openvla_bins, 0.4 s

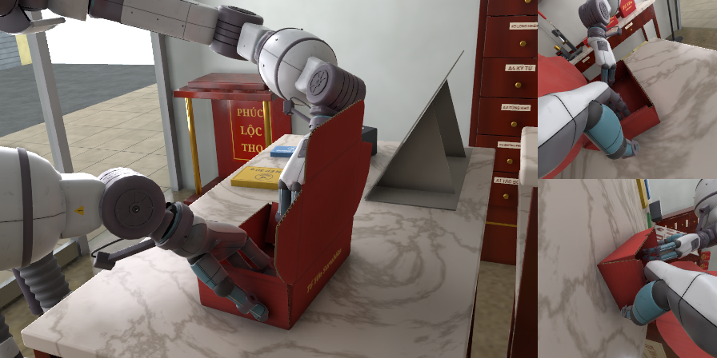R -12 185 780, 60 80 -3, 42 -28 86, 3, tips 20 49 153, 30 74 154, 5 71 151. L 64 84 980, 7 91 40, 48 -38 79, 57, tips 22 -20 153, 29 -97 154, 6 -98 155. Base. Camera 482, -6 -93 -36

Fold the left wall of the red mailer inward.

128 128 128 128 128 128 0 128 130 127 128 127 128 128 128 128 135 130 141 120 126 132 118 128 128 128 128 129 128 128 129 128 128 128 128
